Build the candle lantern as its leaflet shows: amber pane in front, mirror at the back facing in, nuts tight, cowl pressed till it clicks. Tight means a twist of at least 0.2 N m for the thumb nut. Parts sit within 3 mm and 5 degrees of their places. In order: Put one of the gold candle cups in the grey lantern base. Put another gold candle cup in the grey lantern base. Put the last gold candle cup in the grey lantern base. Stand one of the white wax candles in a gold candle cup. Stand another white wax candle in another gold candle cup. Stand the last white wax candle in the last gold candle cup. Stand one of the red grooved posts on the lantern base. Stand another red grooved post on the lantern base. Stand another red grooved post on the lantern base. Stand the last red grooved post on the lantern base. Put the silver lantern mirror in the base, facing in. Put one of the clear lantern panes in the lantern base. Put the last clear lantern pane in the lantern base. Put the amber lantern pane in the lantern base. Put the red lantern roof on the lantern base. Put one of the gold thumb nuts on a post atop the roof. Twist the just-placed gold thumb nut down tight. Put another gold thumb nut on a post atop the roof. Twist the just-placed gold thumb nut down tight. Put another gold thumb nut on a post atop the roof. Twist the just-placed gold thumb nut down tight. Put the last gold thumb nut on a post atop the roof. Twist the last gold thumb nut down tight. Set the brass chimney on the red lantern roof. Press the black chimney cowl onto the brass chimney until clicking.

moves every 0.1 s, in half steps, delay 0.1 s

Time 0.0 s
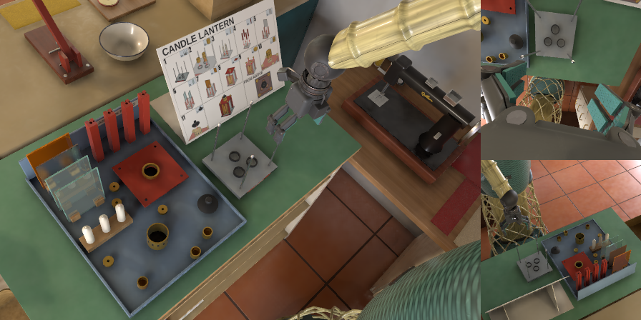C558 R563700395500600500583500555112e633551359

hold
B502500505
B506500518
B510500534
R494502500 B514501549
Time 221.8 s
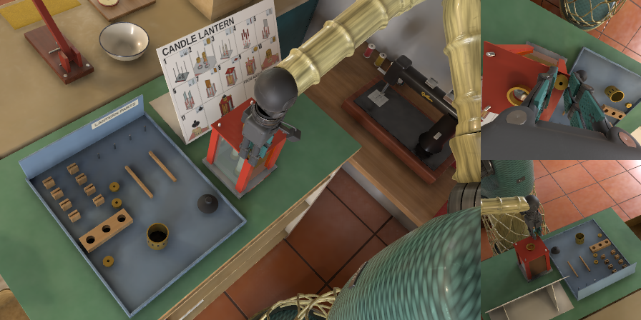C558 R541715384500600500430500429023e632617451

R500500498500602498504
R499500496500600498500e496480493
R499500496500600500500
R499500496500600500500e497478489
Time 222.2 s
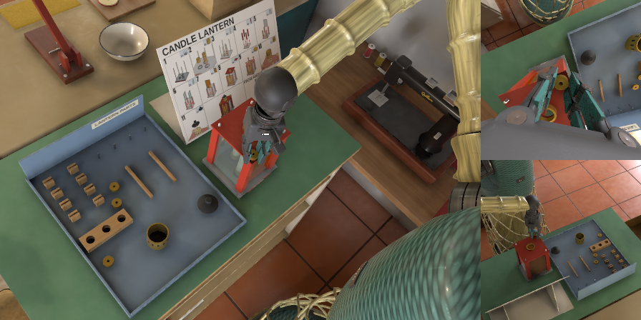C558 R541715384501600500400501509023e632611448

R497500497500600500500
R497498497500602500500e495478488
R497498497500602500500
R495498497500600500500e493474486
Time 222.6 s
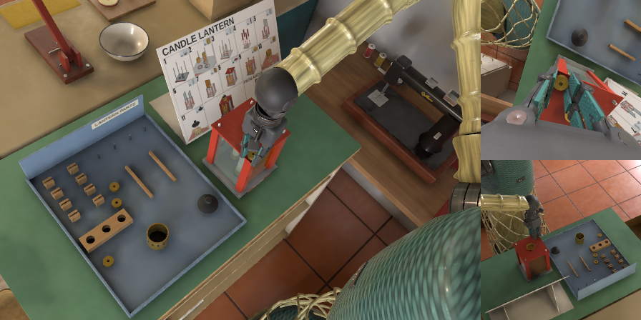C558 R542715384501600500428501570023e631607446

R495498497500600500500
R494498499500602502500e494474484
R494498499501602502500e493474486
R494498499502600500500
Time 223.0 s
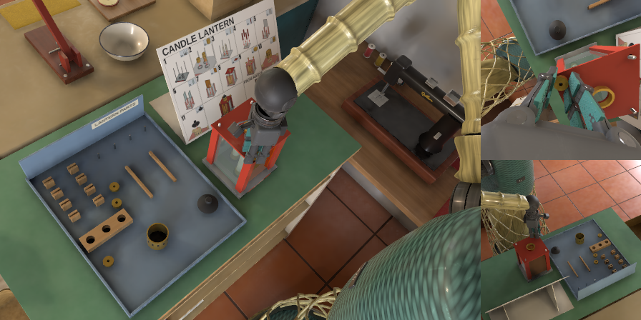C558 R542715384501600499498501600023e630601443

R494498499500602500500e491466477
R496498499500604500500e493468478
R496498499501606502500e492464475
R496498499502606500504
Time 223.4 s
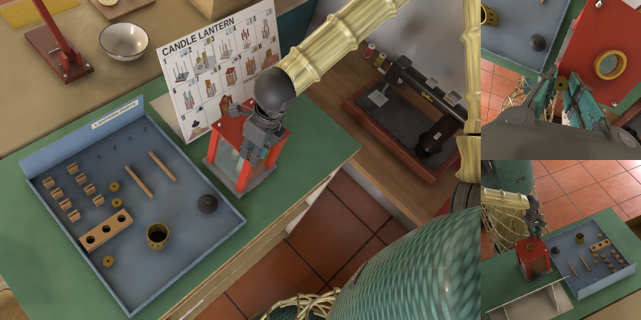C558 R541715384501600499569500572022e628594438

R496498499500606500500e486458466
R496498499502606500500e486460466
R496498499502590500511
R496498499500516500500
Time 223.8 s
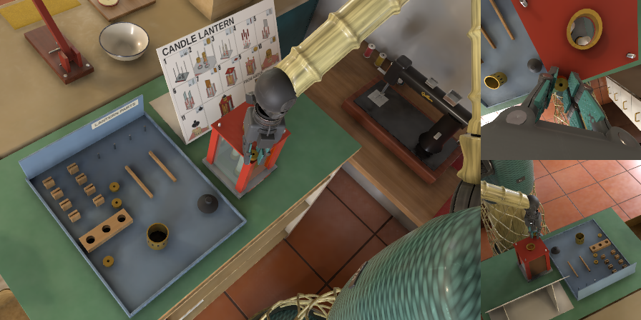C558 R541715384501600499600499493024e624583430

R496498499500436500500e510528525
R502502500500400500500
R501502502500394500500e516544537
R500500498500394500500
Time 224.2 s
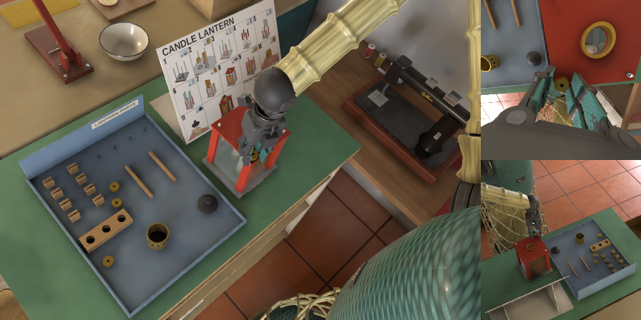C558 R541715384501600499589499545033e626588434

R499500498500394500500e514540528
R499500498500396500500
R500500500500398500500e507534522
R500500500500398500500
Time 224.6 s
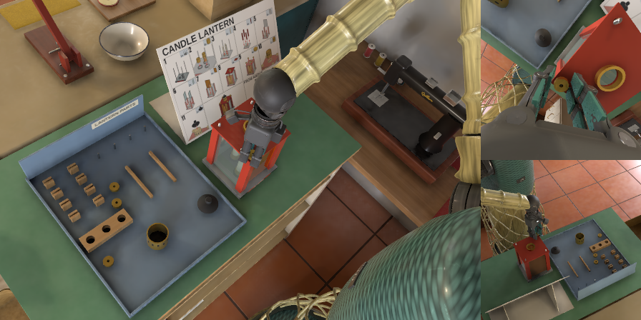C558 R541715384501600500520500598033e629599441

R500500500500400500500e509532521
R500500498500400500500
R500500498498398500500e510530519
R500500500500398500500
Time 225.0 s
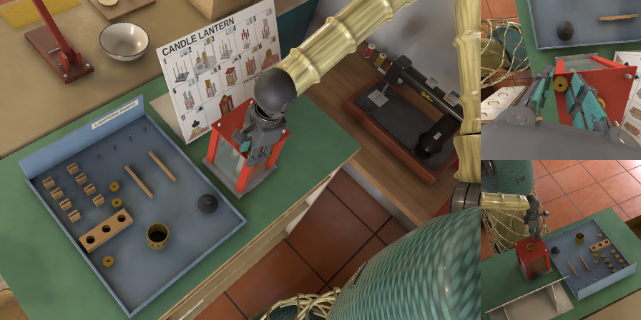C558 R541715384501600500454501589033e630604444

R498500500500400502500e507528514
R499500498500400500500
R500500498500398500500e505526514
R500500500500400500500
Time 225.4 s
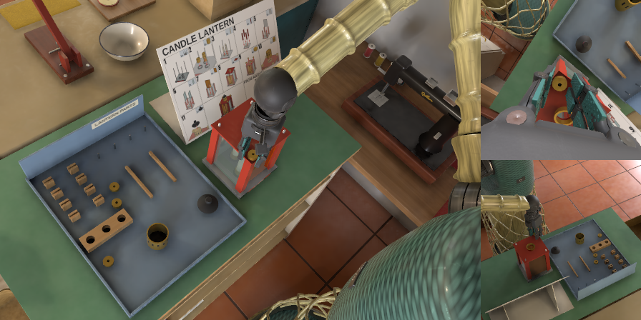C558 R541715384501600500405501531033e631609447

R500500500500400500500e505524512
R500500500500400500500
R500500498500398500500e504522509
R499500498498398500500
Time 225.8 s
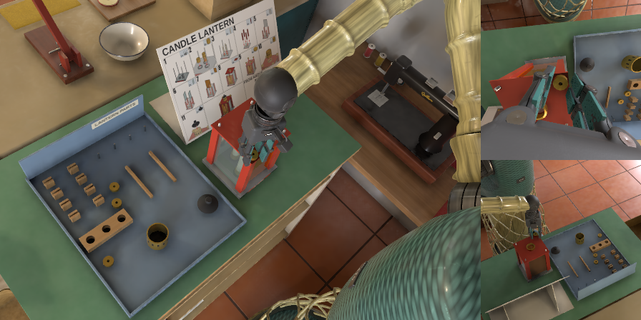C558 R541715384501600500411501455033e632614450

R500500500498400500500e504522509
R500500500500400500500
R500502498500400502500e502520507
R499500498500406502500
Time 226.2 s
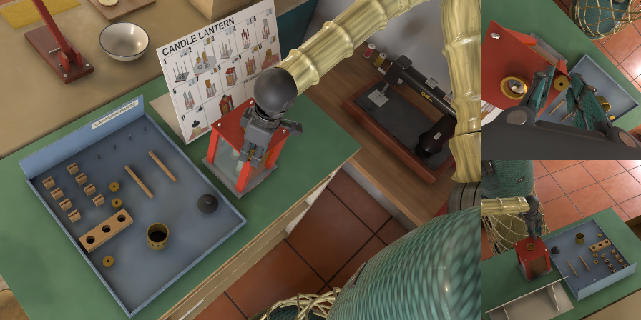C558 R541715384501600500468500405033e632618451

R500498500500442500500
R500498500500480500500
hold
hold
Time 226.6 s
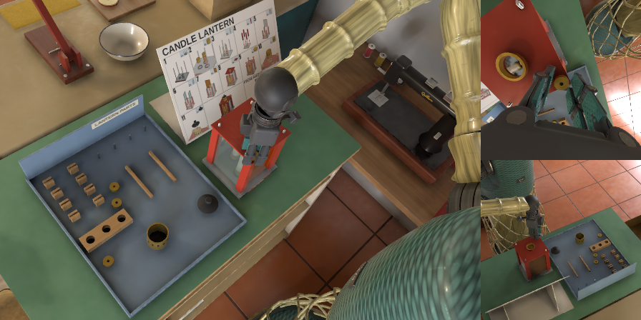C558 R541715384500600499503499400033e633620452

R500500498500544498486e498498500
R500500498500586498500
R498500500500600500500e498482493
R498500500500600500500e499484496
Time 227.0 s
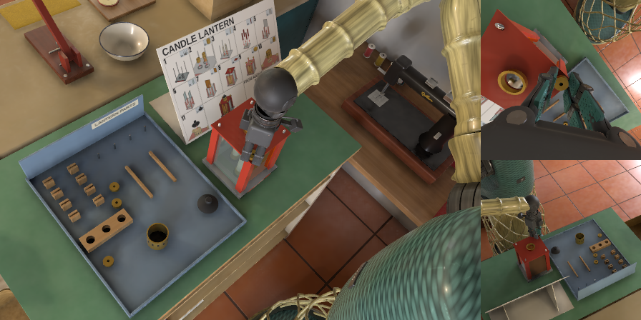C558 R541715384501600499462500408022e633619452

R498500500500600500500e498484493
R498500500502602500495e496482491
R499500498502602500500
R498500500500600500500e496478491
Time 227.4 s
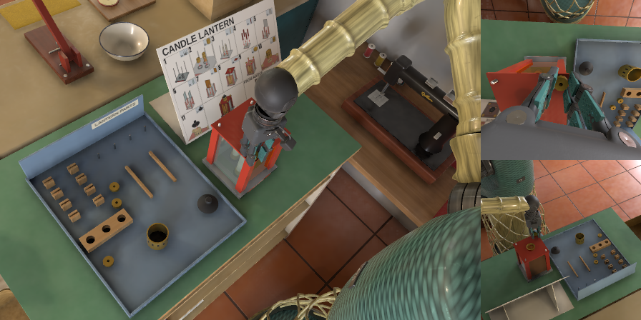C558 R541715384501600500408500461021e632615450

R496500499500600500500e496482493
R496500499500600500500
R496498499500600500500e495476488
R496498499500602500500
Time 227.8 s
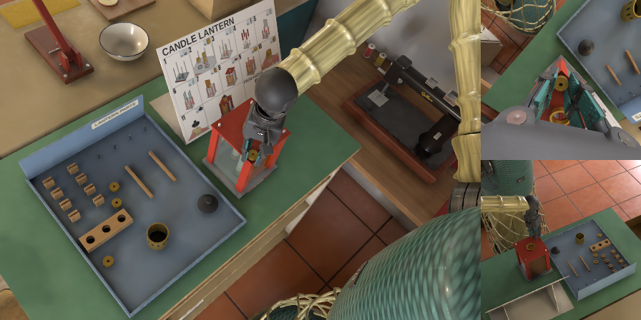C558 R541715384501600499407501537021e632611448

R496498499500602500500e495476486
R496498499500602500500
R496498499500602500500e493474486
R496498499502600500500e491474485
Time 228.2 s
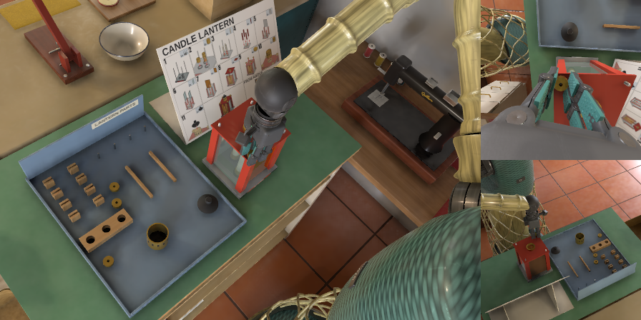C558 R541715384501600499460501592021e631605445

R496498499502600500500
R496498499500602500500e493470480
R496498499500604500500
R496498499500604500500e489466477
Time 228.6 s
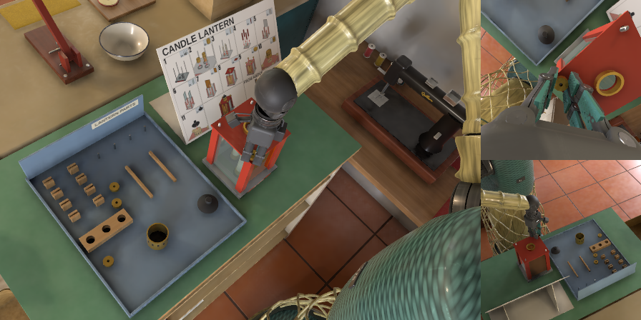C558 R541715384501600499536500593021e629599441

R496498499502604500500e489466477
R496498499502606500500
R496498499500606500500e485458468
R496498499500604500500e485460468
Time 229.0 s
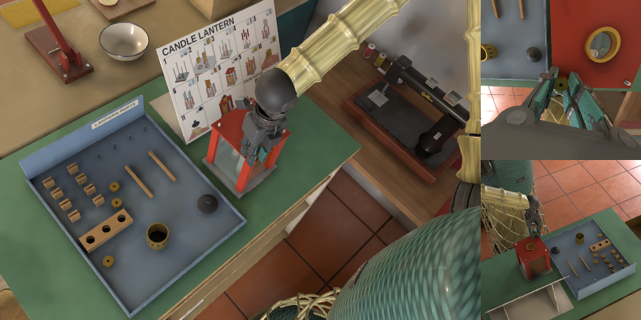C558 R541715384501600499596500529021e626589434

R496498499500590500512e485462468
R496498499500516500500e495494495
R496498499502434500500e509528523
R500500502500400500500
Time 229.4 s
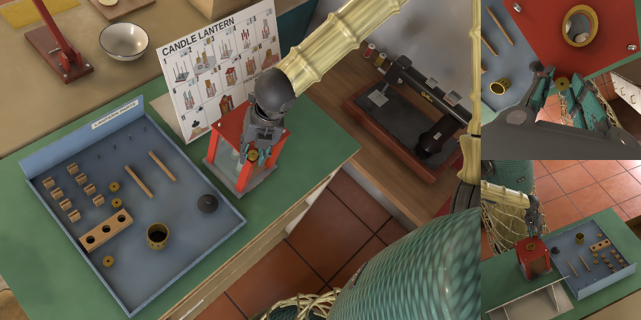C558 R541715383501600499600499506033e625585431

R501502502500394500500e513542532
R500500498500394500500
R501500496500396500500e510538527
R499500498500398500500e510538525
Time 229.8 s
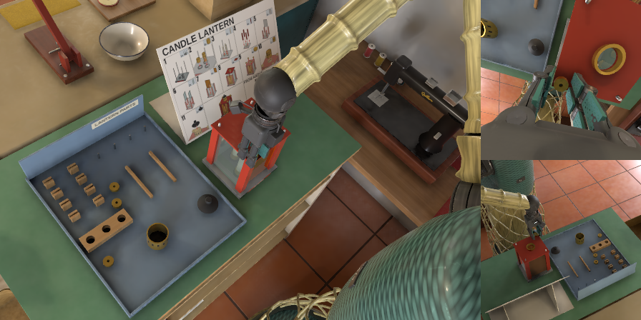C558 R541715384501600500556500583033e628596439

R500502500500398500500
R500500500500400500500e507532520
R499498498500400500500
R500500500500400500500e508530518
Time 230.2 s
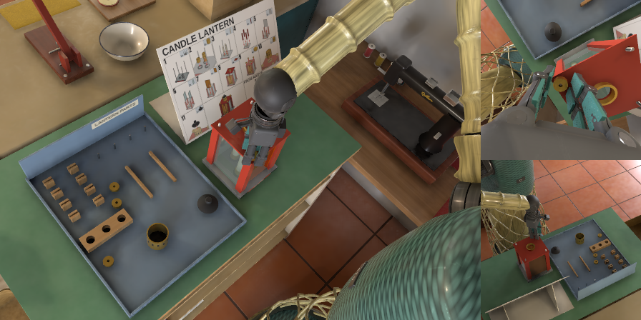C558 R541715384501600500492500600033e629601443

R500500500500398500500
R500502500500398500500e505526514
R500500498500398500500
R500500498498398500500e507528514
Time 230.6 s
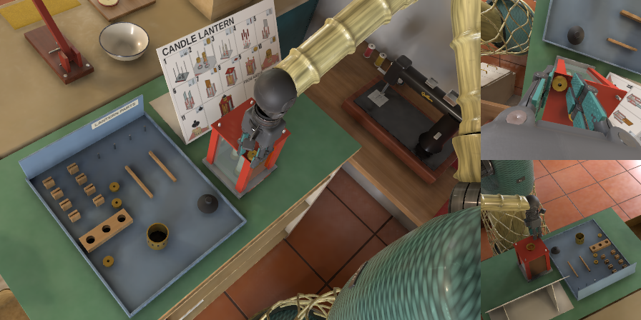C558 R541715384501600500424501565033e630607446

R499500498498400500500
R500500500500400500500e505524512
R500500500500398502500
R500500500500398502500e506522510
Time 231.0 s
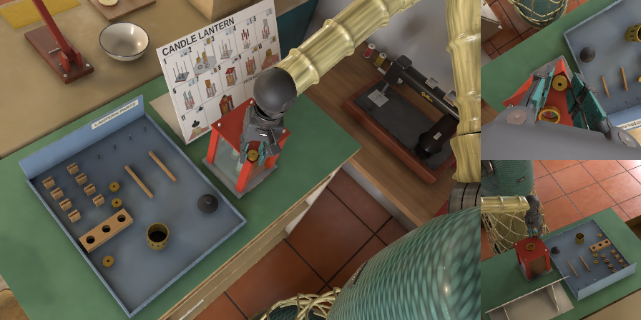C558 R541715384501600499402501482033e632614449

R500498500500398500500e501522511
R500500498500400500500
R499500498500412500500e502516507
R500500498500450500500
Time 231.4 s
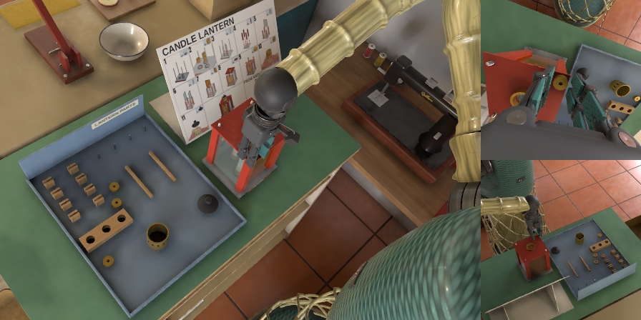C558 R541715384501600500434500425033e632617451

hold
hold
R498500500500538500485
R498500500500576500500e499488496
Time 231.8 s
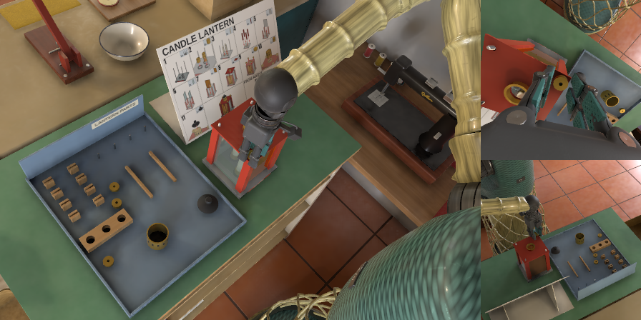C558 R541715384501600499441500419033e632618451

R500500498500588500500
R500500498500588500500e498482493
R500498500500588500500
R500500500500590498500e496482493
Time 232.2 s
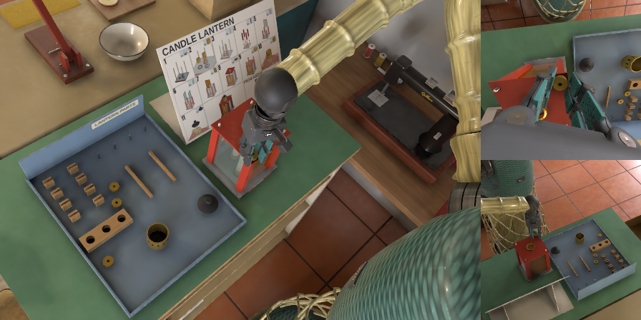C558 R541715384500600499402500482023e632614449

R498500500500590498500
R498500500500586500500e496482491
R498500500502576500493
R496500499502564500504e496486493
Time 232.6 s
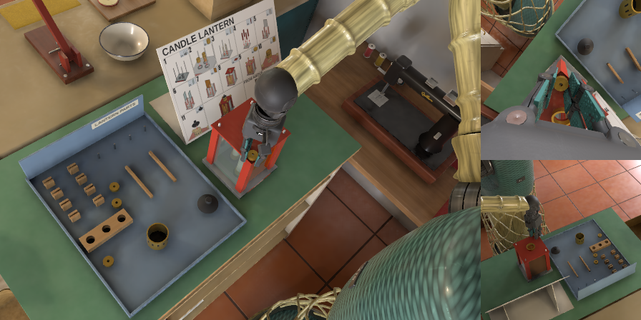C558 R541715384501600499408501539023e632611448

R496498499500558500500
R496498499500558500500
R496498499500558500500e498486493
R496498499500558500500
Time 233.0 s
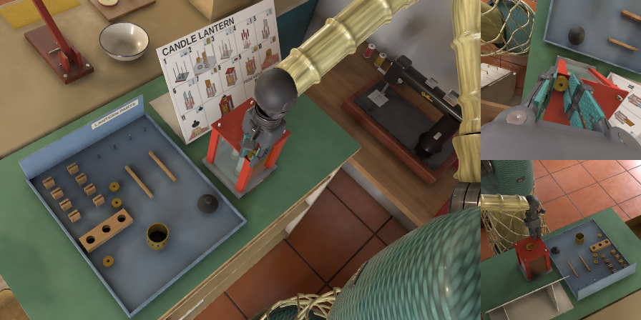C558 R541715384501600499435501576023e631607446

R496498499500558500500e498486493
R496498499500558500500
R496498499502558500500e496486493
R496498499502558500500
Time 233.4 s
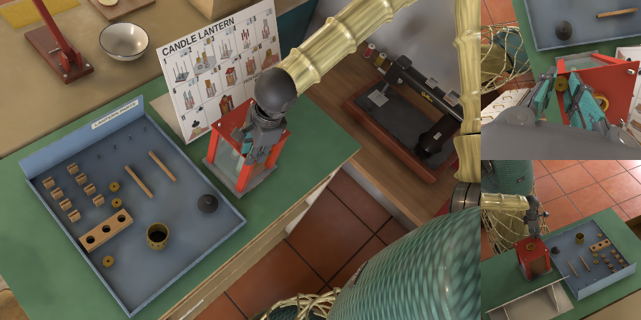C558 R541715384501600499480501598023e630604444

R496498499500558500500
R496498499500558500500e497482489
R496498499502558500500
R496498499502558500500e495482488
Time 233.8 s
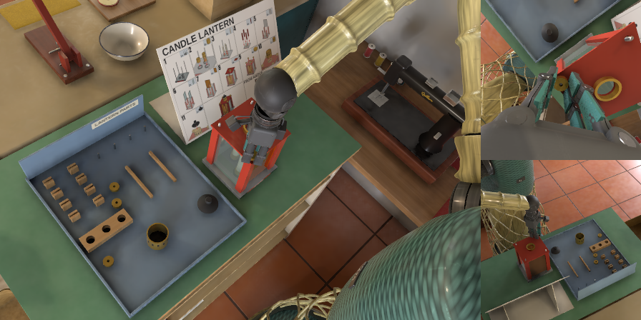C558 R541715384501600499519501598023e629601442

R496498499500558500500
R496498499500558500500
R496498499502558500500e493480488
R496498499502558500500
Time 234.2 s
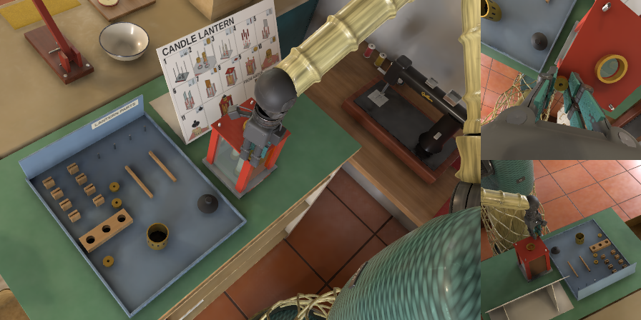C558 R541715384501600499560500580023e628596440

R496498501500558500500
R496498499500556500500e493480486
R496498499500542500500
R498500500500498500500
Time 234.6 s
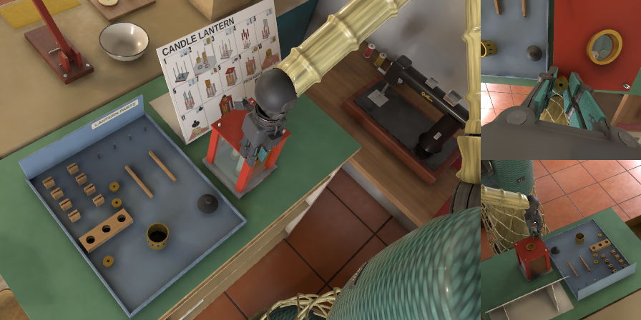C558 R541715384501600499589500546023e627591436

hold
hold
hold
hold
R498500500500498500490
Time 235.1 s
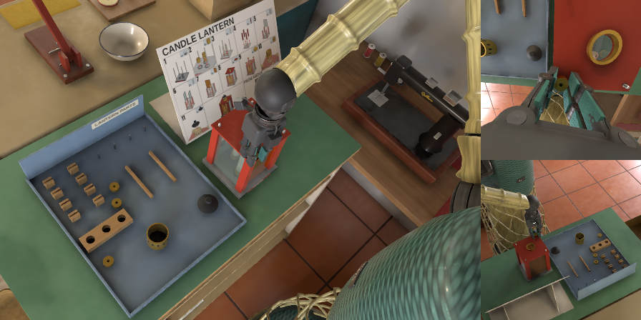C558 R541715384501600499585500552022e627592437

hold
hold
R498500500500508500500
R498500500500520500500
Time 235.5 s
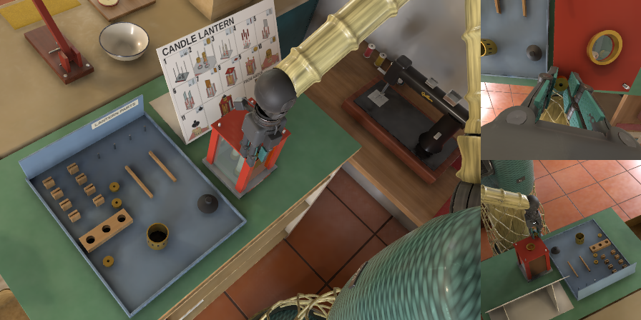C558 R541715384501600499585500552022e627592437

R498500500500526500500e499494496
R498500500500526500500
R498500500500520500500
hold
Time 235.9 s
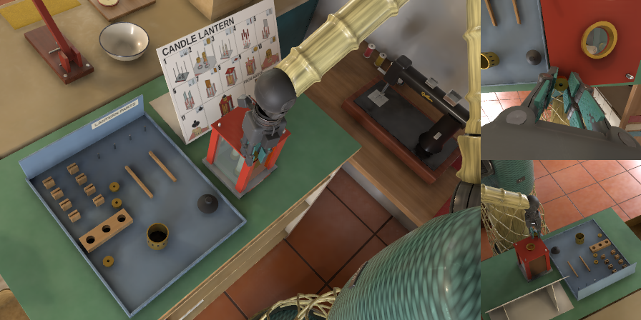C558 R541715384501600499594500535022e626590435

hold
R498500500500502500513
hold
hold
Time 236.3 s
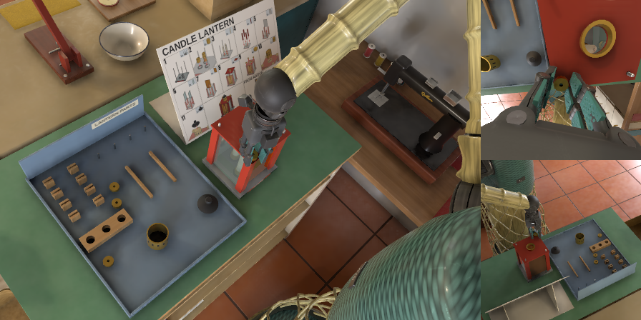C558 R541715384501600499594500534035e626590435

hold
hold
R496480499500496500500
R490454498500490500500e517492496
R472452497500472500500e502500500
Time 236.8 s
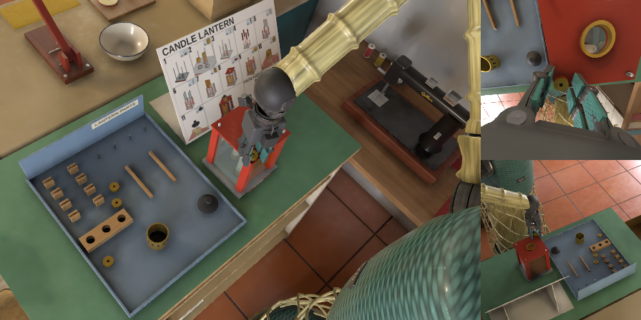C558 R541714384501600499594500535035e627589435

R448470495500452500500e472512505
R433496496500442500500e447524505
R429516497500440500503e436530507
R431524495500438502500e434536508
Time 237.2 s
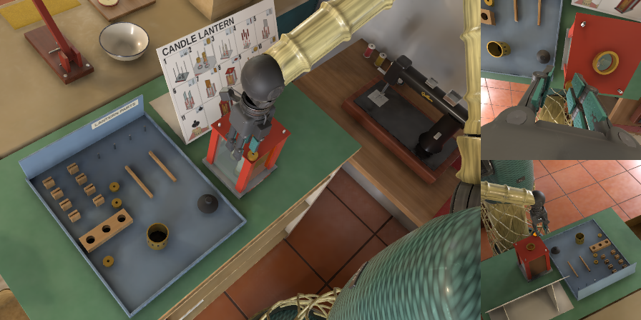C558 R531707383501600499578500563035e622591435

R433526496500438502500e436538507
R435526496500440502500e437542505
R433526496500440502500e439540503
R433526496501438502500e440540500
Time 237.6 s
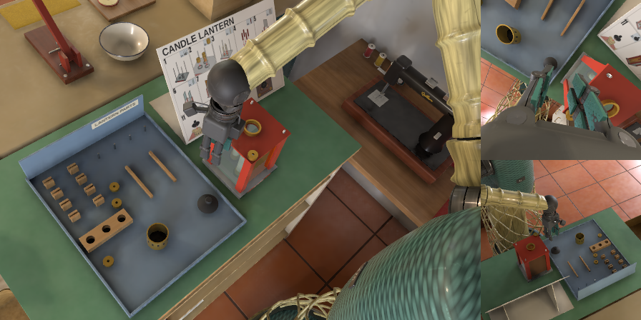C558 R516713382501600499541500591038e608600436

R433526496501438502500e441542498
R433526496500440502500e439542495
R433526496500440502500e443542496
R431526495500438502500e444544494
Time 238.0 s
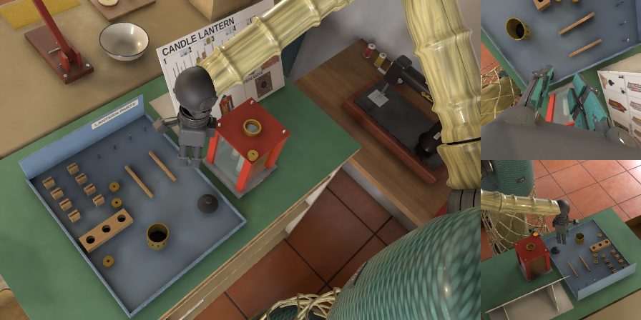C558 R501719381501600499495501600038e594608436

R433526496501438502503e445544490
R433526496501440502500e447542489
R433526496500440502500e446544487
R433526496500438502500e450544487
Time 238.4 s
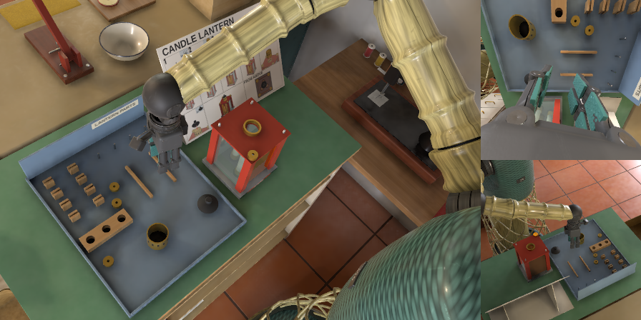C558 R486724380501600499450501587041e582618434

R435526496501440502500e452544486
R433526496501440502500e451544482
R433528496500440502500e451544480
R433538496500440502500e448550477
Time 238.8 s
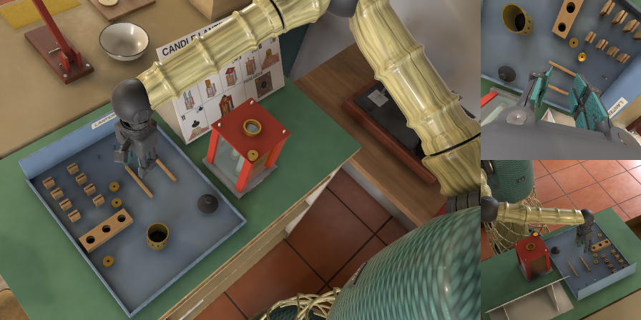C558 R471730379501600499416501554041e570628430

R435552496501440502500e447556474
R451568498501452502500e456556479
R467574498501470502500e468554486
R484560498501486502500e483542494
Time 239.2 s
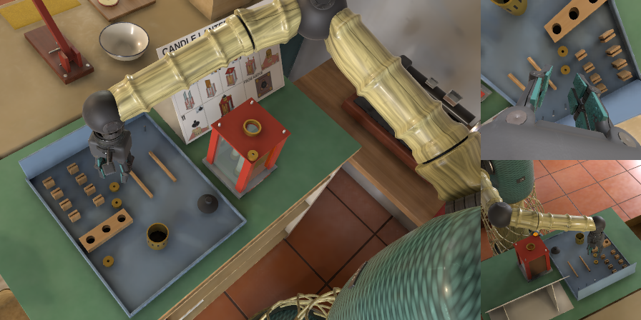C558 R458742378501600499401501514041e560640425

R496538499
R502518500
R502506500
R500502500500500500500
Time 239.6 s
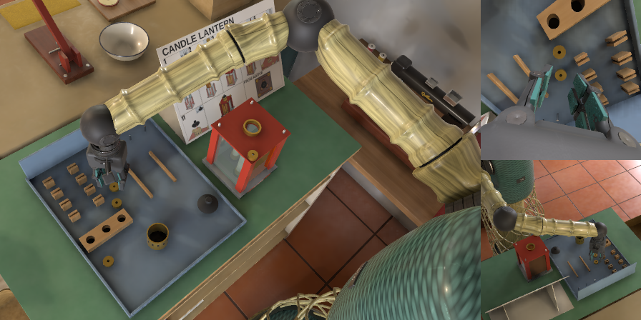C558 R456751378501600500400501508041e557647424

hold
hold
hold
R500518500500500500497
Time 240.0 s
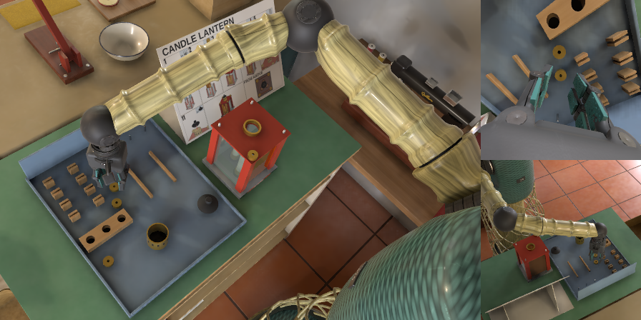C558 R456751378501600500400501508041e557647424

R500536500
R500544500501500502500
R500538500e498524501
R502526499e498522501
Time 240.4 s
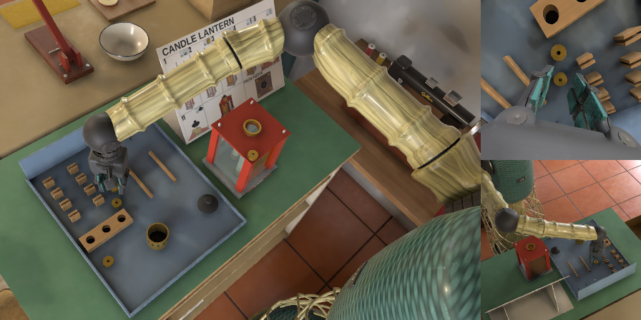C558 R455759378500600500400500508038e555650423

R502512500500502500500e498508500
R500504500
hold
R500500500500500500476
